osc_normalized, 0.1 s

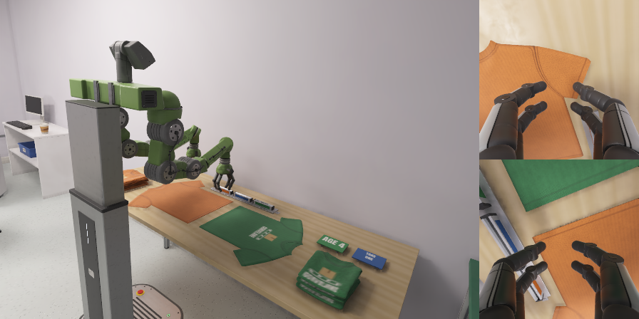R 520 -161 101, -1 0 -100, -94 34 1, 39, tips 18 -28 146, 18 28 147, -18 28 147, -18 -28 147. L 599 167 109, -1 0 -100, 94 -34 -1, 40, tips 18 28 147, 18 -27 146, -18 -27 146, -18 27 146. Base. Camera -661 -1125 733, 77 57 -29, 60 -79 6

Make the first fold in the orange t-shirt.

[0.039, 0.005, -0.028, 0.012, 0.003, 0.069, 0.36, 0.000, 0.000, 0.000, 0.000, 0.000, 0.000, 0.000, 0.000, 0.000, 0.000, 0.000, 0.000, 0.047, 0.001, -0.038, -0.003, 0.002, 0.076, 0.37, 0.000, 0.000, 0.000, 0.000, 0.000, 0.000, 0.000, 0.000, 0.000, 0.000, 0.000, 0.000, 0.000, 0.000, 0.000]
